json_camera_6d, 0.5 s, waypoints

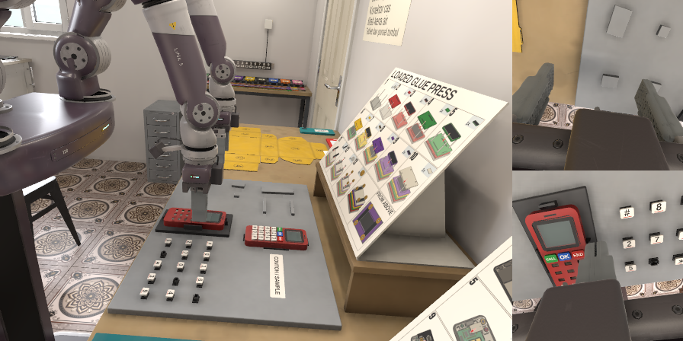R -118 92 712, -7 92 39, -3 39 -92, 0. L -97 -50 956, -6 92 39, -3 38 -92, 94. Base. Camera 1274, 7 -92 -39
{"right": {"position": [-0.118, 0.092, 0.712], "rotation": [0.997, 0.071, 0.000, -0.027, 0.389, -0.921], "gripper": 0.000}, "left": {"position": [-0.097, -0.050, 0.956], "rotation": [0.998, 0.064, -0.004, -0.028, 0.384, -0.923], "gripper": 0.094}, "base": [0.000, 0.000, 0.000]}

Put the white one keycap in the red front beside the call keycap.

{"right": {"position": [-0.096, 0.140, 0.618], "rotation": [0.998, 0.070, 0.003, -0.025, 0.389, -0.921], "gripper": 0.024}, "left": {"position": [-0.097, -0.050, 0.955], "rotation": [0.998, 0.068, -0.001, -0.027, 0.384, -0.923], "gripper": 0.094}, "base": [0.000, 0.000, 0.000]}
